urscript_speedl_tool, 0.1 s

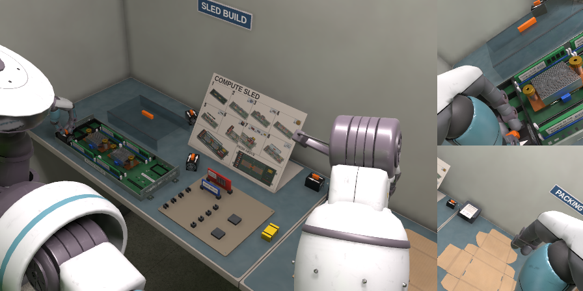R 267 604 609, 0 100 0, 67 0 75, 119, tips 21 -14 152, 30 130 154, 6 130 155. L -564 1071 1497, 0 100 -1, -65 0 -76, 5, tips 20 -45 153, 33 -70 154, 9 -71 154. Base. Camera 1133, 1 60 80, 100 -2 0

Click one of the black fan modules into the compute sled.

speedl(in_tool([0.000, 0.000, 0.000, 0.00, 0.00, 0.00]), a=5) # right
rq_move(0) # right
set_thumb([0.000, 0.000, 0.000]) # right
set_index([0.000, 0.000, 0.000]) # right
set_middle([0.000, 0.000, 0.000]) # right
speedl(in_tool([0.000, 0.000, 0.000, 0.00, 0.00, 0.00]), a=5) # left
rq_move(255) # left
set_thumb([0.000, 0.000, 0.000]) # left
set_index([0.000, 0.000, 0.000]) # left
set_middle([0.000, 0.000, 0.000]) # left
set_base([0.000, 0.000, 0.00])
